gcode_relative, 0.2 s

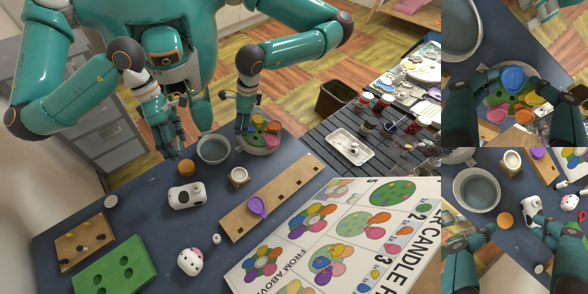R 410 -10 133, 35 21 -91, 92 -27 29, 61, tips 0 -40 146, 12 38 147, -12 38 147. L 319 205 52, 0 0 -100, -88 48 0, 49, tips 0 33 145, 12 -33 147, -12 -33 146. Base. Camera 732 45 568, -55 10 -83, 23 97 -4

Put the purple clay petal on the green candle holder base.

T1 G91 G1 X0.0 Y0.0 Z0.0 A0.0 B0.0 C0.0 S60.8
T2 G91 G1 X12.0 Y-2.2 Z16.8 A-0.2 B-2.1 C-1.5 S50.0
T2 M100 (thumb) 0.0 0.8 1.0
